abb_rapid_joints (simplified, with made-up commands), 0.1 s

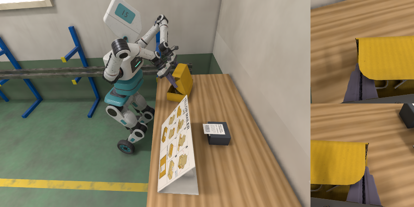R joints 146 17 -128 121 -90 57 105, 481 -87 140, 60 -5 -80, -13 -99 -4, 2. L joints 138 30 -122 124 -98 63 98, 487 116 139, 61 1 -79, 7 -100 4, 2. Torso joints 249. Base. Camera 700 -1043 820, -29 70 -65, 94 33 -7
T_ROB_R: MoveAbsJ [145.6,17.2,-127.6,121.1,-89.6,56.6,104.7], v10, fine, tool0;
T_ROB_R: g_MoveTo 1.9;
T_ROB_L: MoveAbsJ [138.0,29.9,-122.0,124.2,-97.5,63.3,98.0], v10, fine, tool0;
T_ROB_L: g_MoveTo 1.9;
Set_torso [249.4];
Set_base [0.0,0.0,0.0];

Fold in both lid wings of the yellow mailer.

T_ROB_R: MoveAbsJ [145.1,14.7,-128.6,128.9,-104.1,58.4,121.6], v400, fine, tool0;
T_ROB_R: g_MoveTo 0.3;
T_ROB_L: MoveAbsJ [137.7,27.8,-124.8,132.6,-112.1,65.0,113.8], v400, fine, tool0;
T_ROB_L: g_MoveTo 0.0;
Set_torso [250.4];
